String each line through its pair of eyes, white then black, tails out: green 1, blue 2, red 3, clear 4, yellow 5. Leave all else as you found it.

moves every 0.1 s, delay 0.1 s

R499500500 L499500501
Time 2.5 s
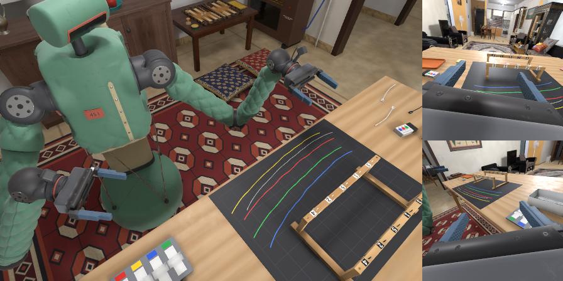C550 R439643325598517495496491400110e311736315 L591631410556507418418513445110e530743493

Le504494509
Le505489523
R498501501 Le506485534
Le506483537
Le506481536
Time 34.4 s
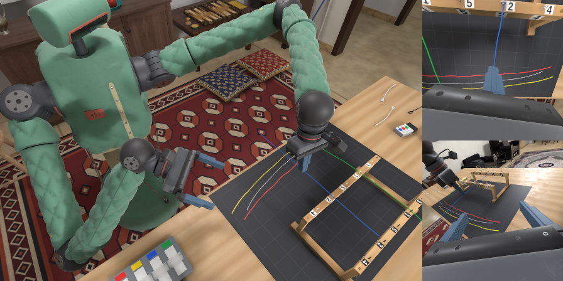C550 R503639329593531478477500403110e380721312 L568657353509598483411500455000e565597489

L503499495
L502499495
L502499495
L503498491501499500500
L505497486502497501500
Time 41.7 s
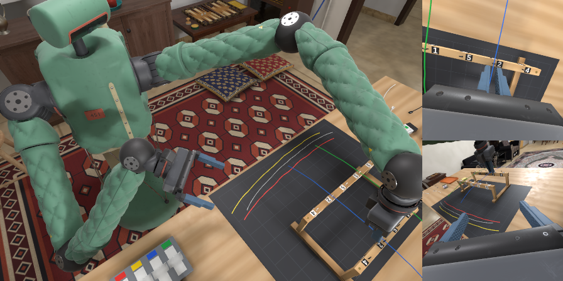C550 R503639329592531478477500403110e380720312 L602653304515597480419501442012e559588438

L487478523500516494500
L483490531503518494500e506501525
L482499535505518495500e507504527
L482501536505518495500e507505528
L481500537505519495500e506504529
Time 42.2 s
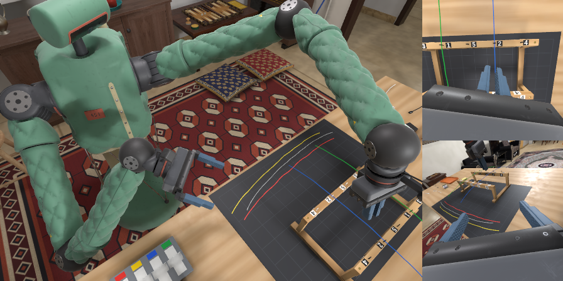C550 R503639329593531478477500403110e380720312 L595646317518596478406511469012e561586456

L480500537505519495500e505505529
L480499538505518495500e505507529
L481499537505518495500e505509528
L481500537505518495500e504509528
L481500537506519495500e504511528
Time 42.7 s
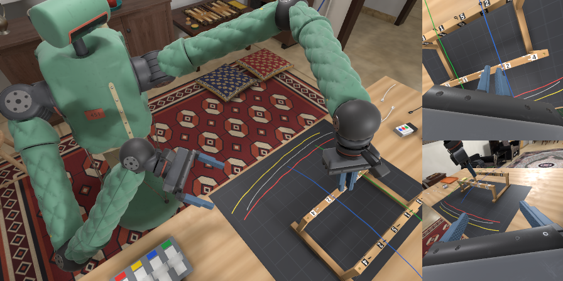C550 R503639329593531478477500403110e380721312 L585646335521596479402521502012e563590475

L480500537506519495500
L481500536505518495500
L481501537505518495500
L482503535505518495500
L483508532506518496500
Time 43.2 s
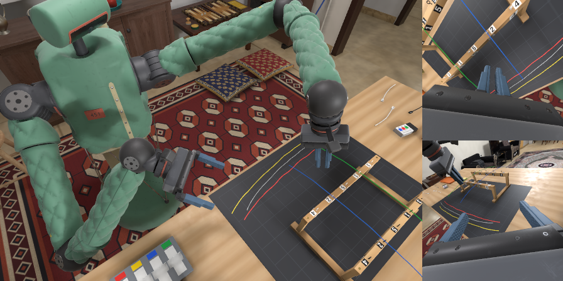C550 R503639329593531478477500403110e380721312 L576646354523595480411529535012e565598493

L485515525507517500500e504517513
L487523519509516504500
L489531515510514508500
L490534512510514509500
L490538512511514510500
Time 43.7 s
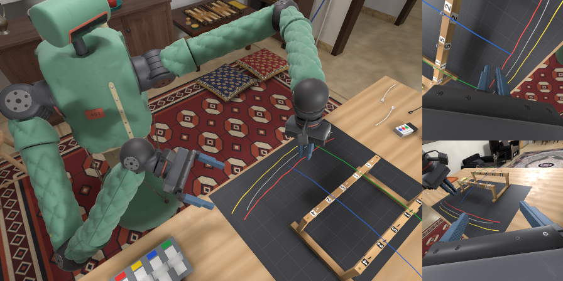C550 R503639329592531478477500403110e379721312 L569657365514598488424518562012e566605497

L490538511511514509500
L491532509509512508500e504505487
L495517506
L498505503
L499499501500501500500
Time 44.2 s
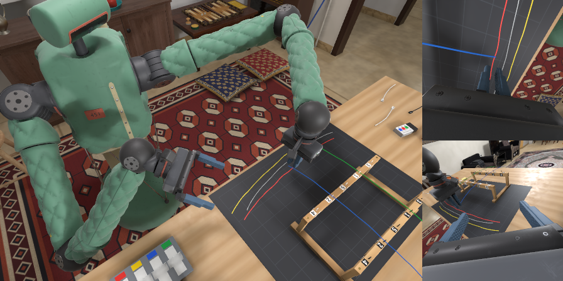C550 R503639329592531478477500403110e380721312 L566671369500600500436500577012e568608495

hold
hold
L499509500
L499517500
L498522500500499500500
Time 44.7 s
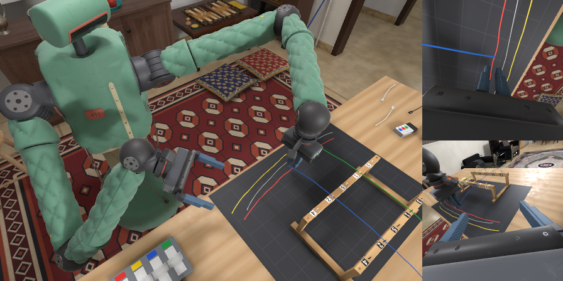C550 R503639329593531478477500403110e380721312 L566673368500600500436500577012e568608494

L498520500
L498515501
L499510501
L499506501
hold
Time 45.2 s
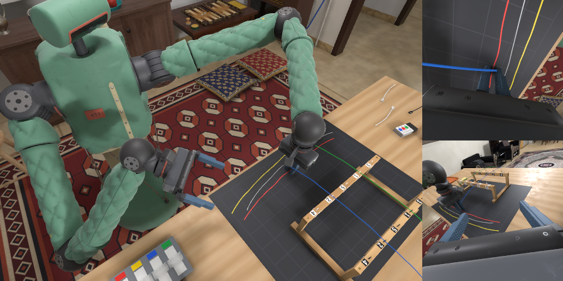C550 R503639329593531478477500403110e380721312 L566681368500600500436500577012e568609494

hold
L499501501500500500488
hold
hold
hold
L498500500
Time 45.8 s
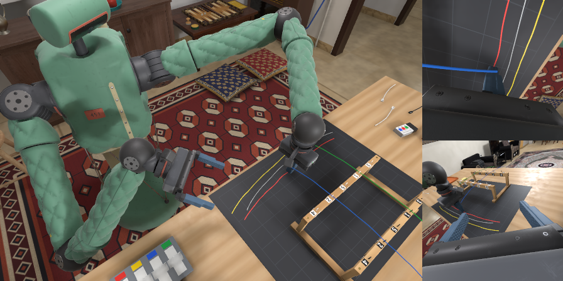C550 R503639329593531478477500403110e380721312 L566681368500600500436500577000e568609494

L498495501
L497488502
L496480505500496500500e499498501
L495475507499492500500e499499505
Re504500502 L496472513499487500500e498502512
L498472519498483500500e498506518
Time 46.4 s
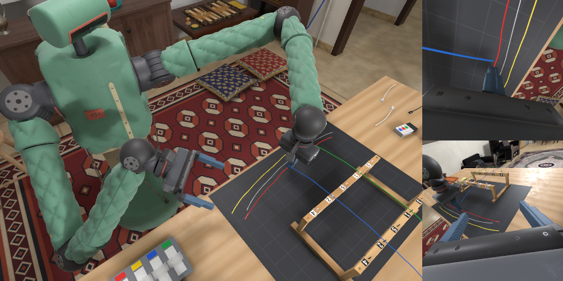C550 R503639329593531478477500403110e380721312 L565673370500600499430500572000e568610498

L502473526498480500500e498514525
L505473532498480500500
L507473536498481500500
L508474537498481500500
L508478537499480501500
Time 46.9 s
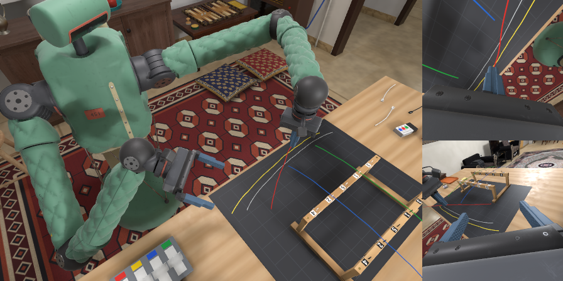C550 R503639329593531478477500403110e380721313 L567659385501600495411503545000e566623515

L507482536499480501500
L507488531499481500500
L506492528498481500500
L505496525498481500500
L505499523498480500500
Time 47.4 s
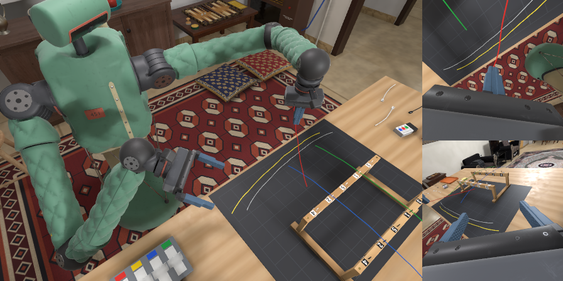C550 R503639329593531478477500403110e380721313 L571652402502600491401503511000e563642525

L505500522499480500500
L505501523499480500500
L505501523498481501500
L505502523498481500500
L506503521498482500500e494520508
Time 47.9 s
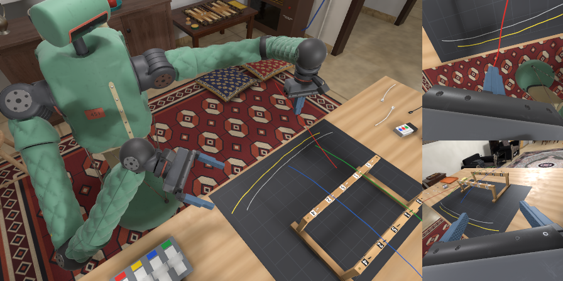C550 R503639329593531478477500403110e380721313 L575652413504599489403501476000e560659530

L507504516499483500500e496514505
L509507507499486500500e498505503
L511508498499490500500
L510507492
L508505491
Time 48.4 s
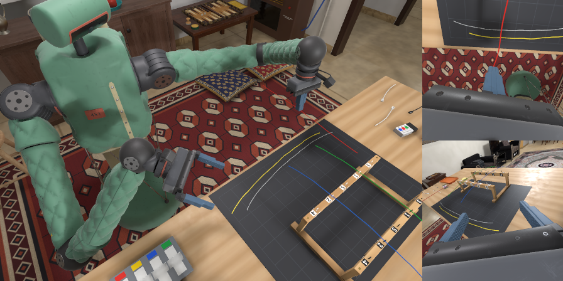C550 R503639329593531478477500403110e380721312 L580655417507599488412500453000e559663532

L504502494
hold
hold
hold
hold
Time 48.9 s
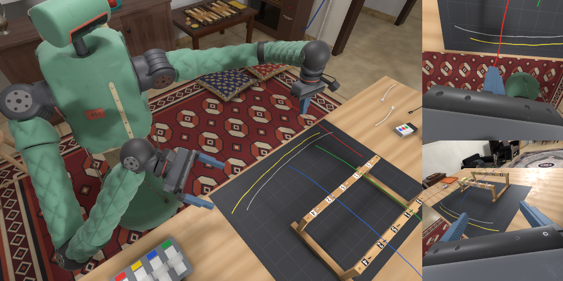C550 R503639330593531478477500403110e380721312 L582656415507599488412500453000e559662531

L500500499
L501500498
L503500496
L505500495
L506499495
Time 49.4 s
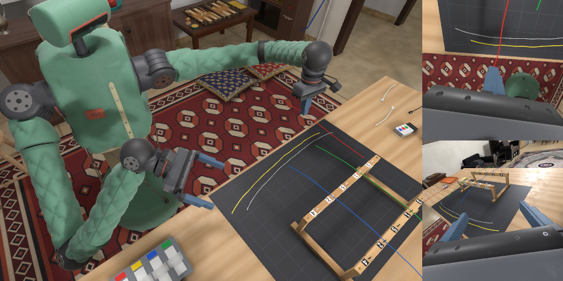C550 R503639329592531478477500403110e380721312 L583656414507599488412500453000e560660531

L507499495
L505499496
L504500496
L503501496
L504501495
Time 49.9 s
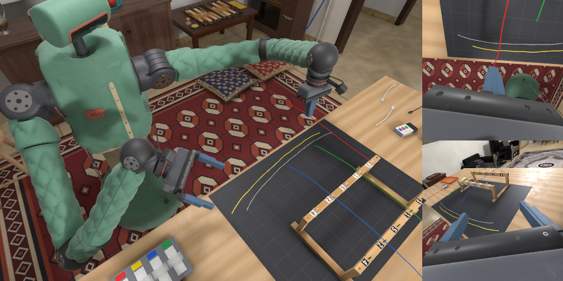C550 R503639329593531478477500403110e380721313 L587656411507599488412500453000e561656530

L506500493
L508500490
L511501484
L514502479500499500500
L517501475
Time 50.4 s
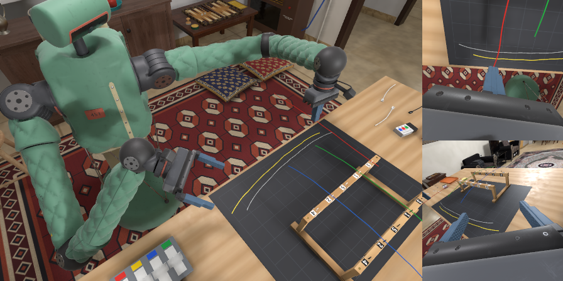C550 R503639329592531478477500403110e380721312 L592656404507599488412500453000e563646526

L519501472499499499500
L519500471499499499500
L519499470
L517500473
L514499475e504467474
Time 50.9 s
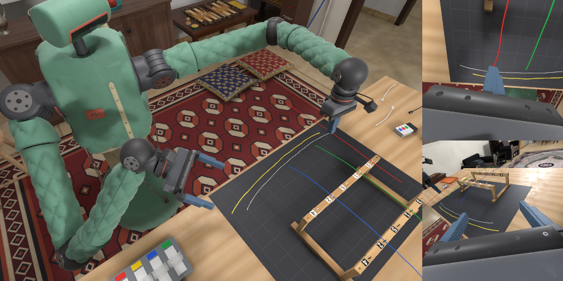C550 R503639329592531478477500403110e380721312 L602657390507599488413500451000e565625517

L510499481e503476478
L506499488
L503499495
hold
hold
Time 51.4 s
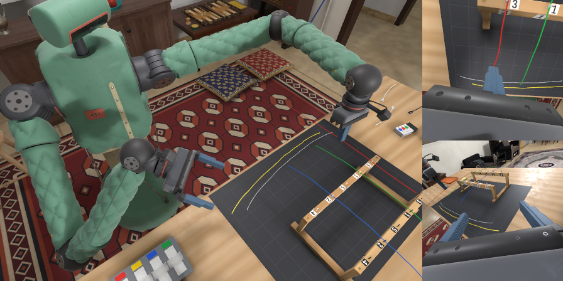C550 R503639329592531478477500403110e380721312 L606657384507599488413500452000e566619511

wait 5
L499499501
L500499500
L502499498
L502499496
L502499495
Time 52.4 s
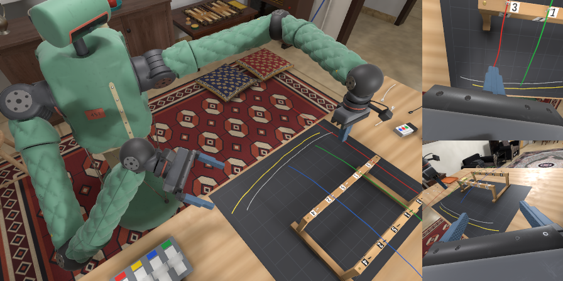C550 R503639329593531478477500403110e380721312 L607656383507599488413500451000e566618510

L502499496
L502499496
L502499495500499500500
L503499491
L506498486500498500500
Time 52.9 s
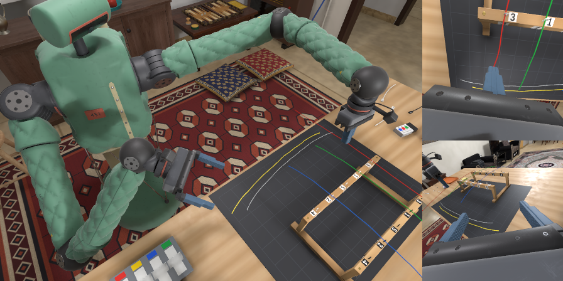C550 R503639329592531478477500403110e380721312 L609656380507599488413500451000e566614506

L509498480501497501500
L513497476502497501500
L515497473502497501500
L516497474502497501500e501480457
L512498480501497501500
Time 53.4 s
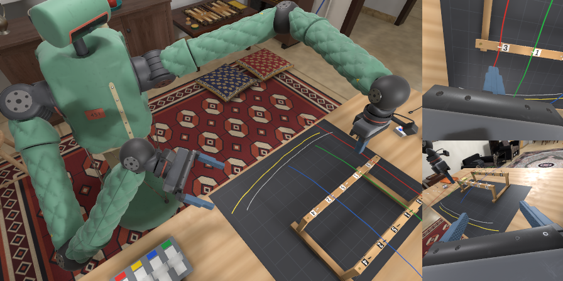C550 R503639329592531478477500403110e380721313 L617655367505599491416500446000e567602491

L507498486501498500500
L502498494
L499498498500499500500
hold
hold
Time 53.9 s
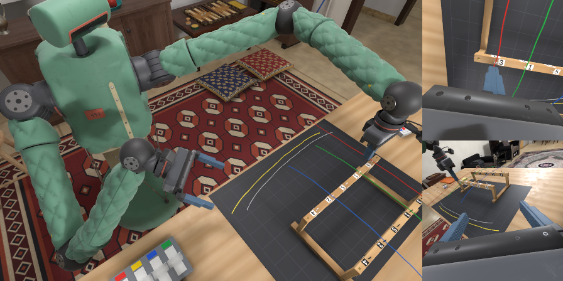C550 R503639329593531478477500403110e380721313 L619654363505600492417500444000e567600485

hold
hold
L499499501500500499516
hold
hold
hold
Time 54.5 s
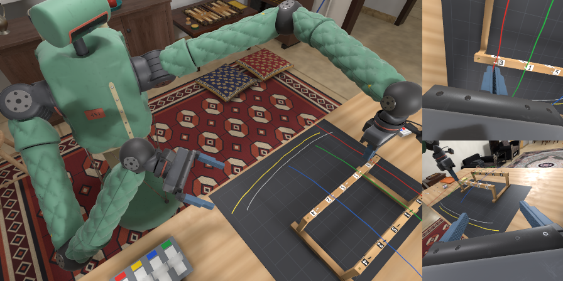C550 R503639329593531478477500403110e380721313 L619654363505600492417500444016e567600485

L498499500499500500500
L499494499497500498500
L500489496494499496500
L504488492492498494500
L507492487491498493500
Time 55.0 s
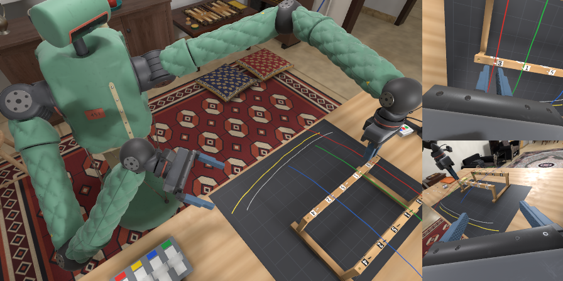C550 R503639329593531478477500403110e380721313 L620651362510598485418500443016e566600488

L509498485490498493500
L509503485491498494500
L506509491493498495500
L502512496495499497500
L499509500
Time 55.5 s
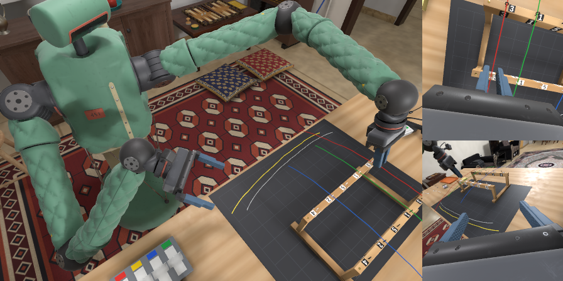C550 R503639329593531478477500403110e380721313 L624654356520594473420500441016e567602489

L498503501499500499500
hold
hold
L499500501
hold
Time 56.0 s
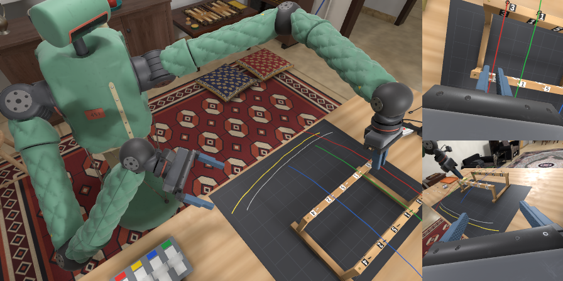C550 R503639329593531478477500403110e380721313 L624654356521594472420500441016e567603490

hold
L498500501500500500484
hold
hold
hold
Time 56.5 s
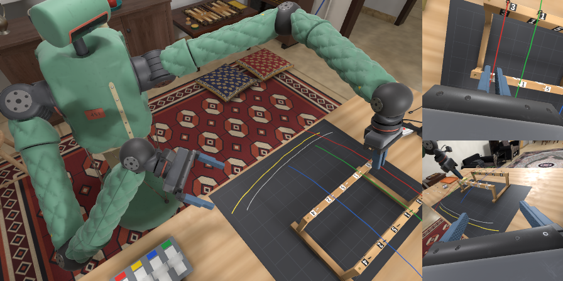C550 R503639329593531478477500403110e380721313 L624655356521594472420500441000e567603490

L501499498
L508499488501500501500e501494473
L515500478502500502500e501490457
L518500472503500502500e500489448
L519500472503500502500e499492447
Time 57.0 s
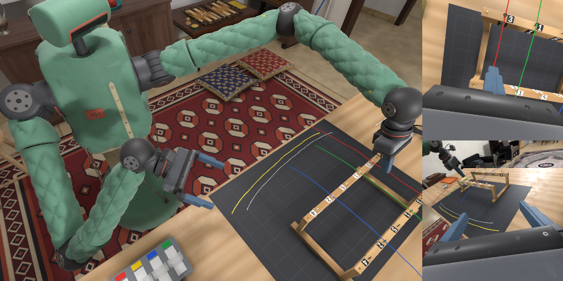C550 R503639329592531478477500403110e380721313 L630655348518595475420500441000e567600478

L519499472503500501500
L518499473503500501500
L518499473503500501500
L517499475502500502500
L510500485
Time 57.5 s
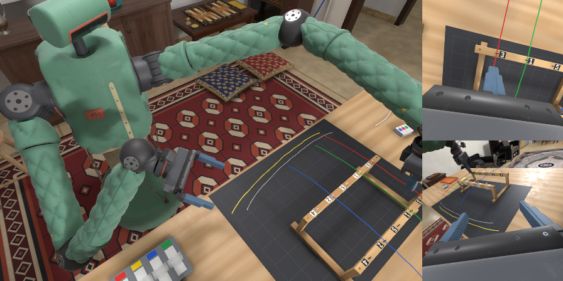C550 R503639329592531478477500403110e380721313 L640655334515597480419500441000e565597454

hold
hold
hold
hold
hold
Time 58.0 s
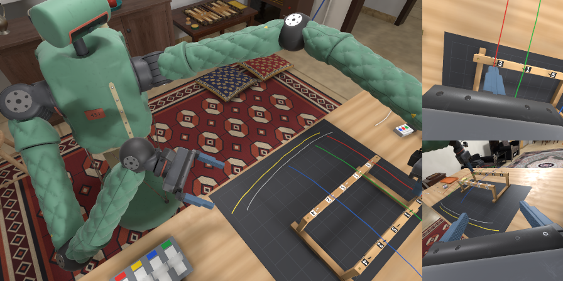C550 R503639329593531478477500403110e380721313 L641655333514597480419500441000e565597452

L499500500
L499499500
hold
hold
L498499501500500500512
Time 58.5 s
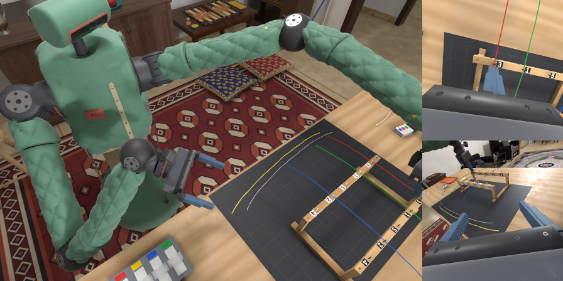C550 R503639329593531478477500403110e380721313 L641655332514597480419500441000e565597452

hold
hold
hold
hold
L497490503500503497500
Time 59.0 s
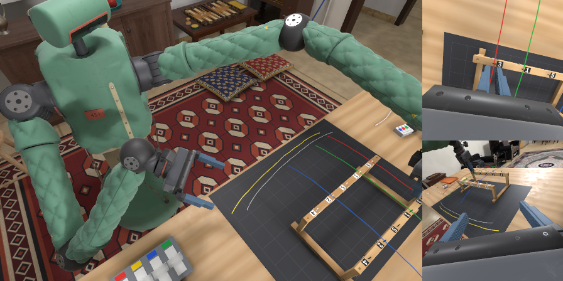C550 R503639329593531478477500403110e380721313 L641655332514597480419500441012e565597452

L494476506498508495500
L483472511499514493500e501497518
L469482518502517494500
L459494522504518495500
L456498523505518495500
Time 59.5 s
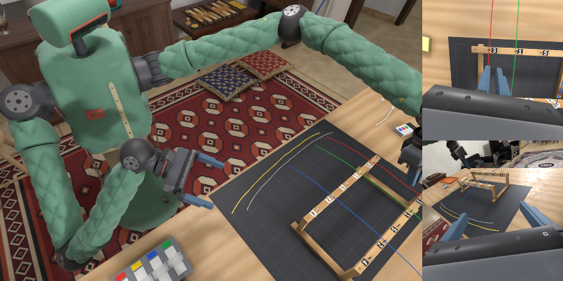C550 R503639330593531478477500403110e380721312 L631646339519596477408509461012e565594466

L454500523505518495500
L453500524505519495500e502506528
L454501524506518495500
L454501525506518495500
L453501524506518496500
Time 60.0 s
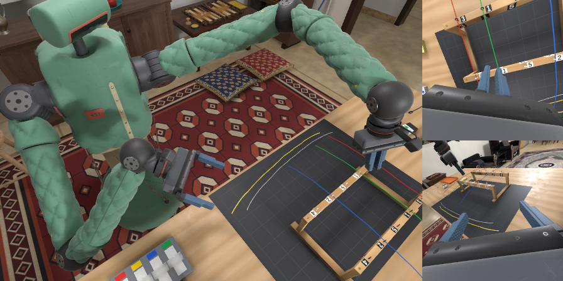C550 R503639329593531478477500403110e380721313 L608646350522595480402521493012e565596485

L454501524505518496500
L454501523505518496500e501510519
L454500523506518495500e501511518
L454501524506518495500
L453501524506519495500
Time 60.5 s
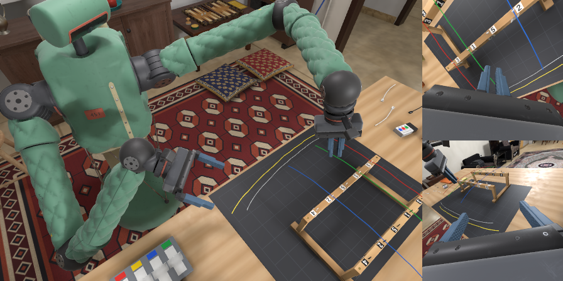C550 R503639329593531478477500403110e380721313 L585646362524595481408528526012e565602499

L457504523506519496500
L463510520506518498500
L471520517507516502500
L479528514509515506500
L485533512511515509500e504508494
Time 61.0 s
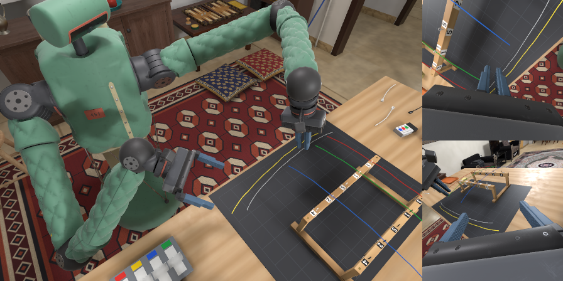C550 R503639329593531478477500403110e380721313 L568653371519597485421524556012e565608505

L489535511511514510500
L491537511510513510500
L491538511510514510500
L492528508508511507500
L495512504
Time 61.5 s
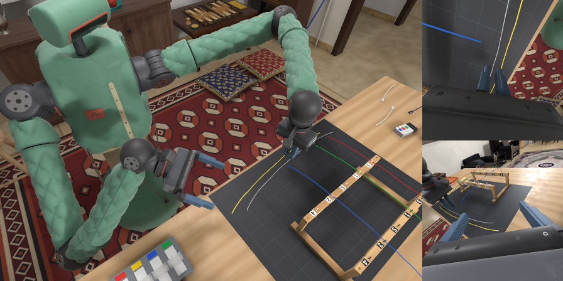C550 R503639329592531478477500403110e380721313 L564671376501600500434501575012e567611502

L498502501501501501500
L499499501
hold
L499505500
L499514500
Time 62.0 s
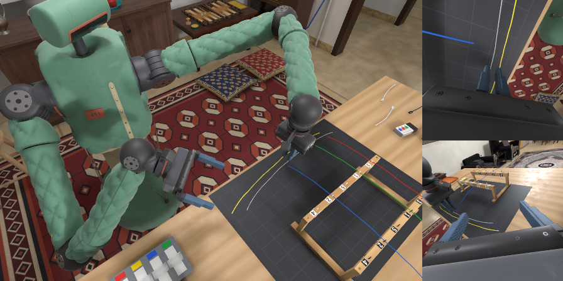C550 R503639329593531478477500403110e380721312 L563672376500600501435500576012e567611502

L499520500499499500500
L500521500e503507495
L499517500
L499513500
L498507500
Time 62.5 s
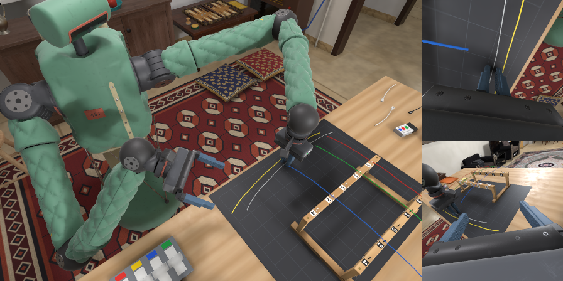C550 R503639329592531478477500403110e380721313 L564681376500600500434500576012e568614502

hold
hold
L499501501500500500488
hold
hold
hold
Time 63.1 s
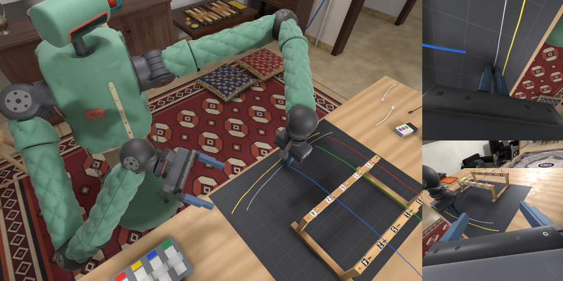C550 R503639329593531478477500403110e380721313 L564681376500600500434500576000e568614502

L499499501
L498494501
L497486502
L492475505499497500500
L486466508499494500500
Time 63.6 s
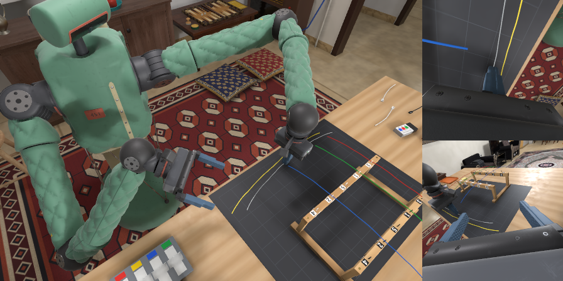C550 R503639329593531478477500403110e380721313 L563676377500600500433500575000e567614503

L478460508498489500500
L471458507498486500500e497492503
L464462505498483501500
L463468504498482501500
L467477502497481501500
